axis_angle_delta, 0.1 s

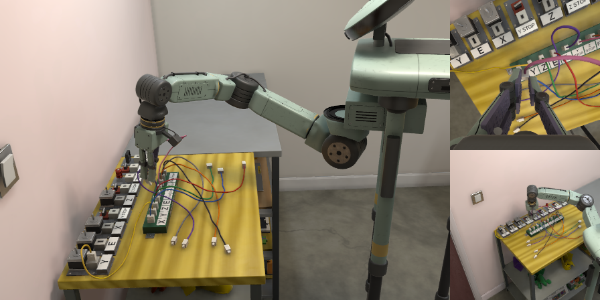R 727 286 177, 18 -2 -98, -12 -99 -1, 11. Base. Camera 155 1284 754, 30 -86 -42, -95 -31 -5

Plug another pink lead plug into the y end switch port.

position: 5.1 -0.5 -2.3; rotation: -0.01 -0.77 0.64 14.9; gripper: 0.0
base: 0.0 0.0 0.0
